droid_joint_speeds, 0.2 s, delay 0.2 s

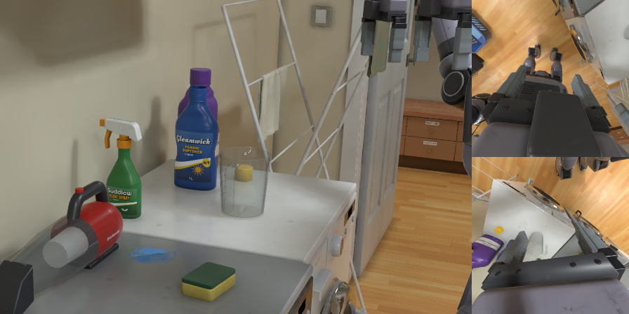R joints 20 135 18 114 -33 102 -148, 242 -328 396, 1 -1 -100, 3 100 -1, 94. L joints 151 -2 -112 67 -26 99 -118, 340 -23 430, 0 0 -100, 0 -100 0, 94. Torso joints 390. Camera 1307 1073 610, -44 -86 -26, -89 45 4

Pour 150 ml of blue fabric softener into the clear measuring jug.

[0.23, -0.02, -0.61, 0.12, -0.56, -0.36, 0.82, 0.09, -0.01, 0.00, 0.00, 0.01, 0.00, -0.01, 0.00, 0.00, 0.005]
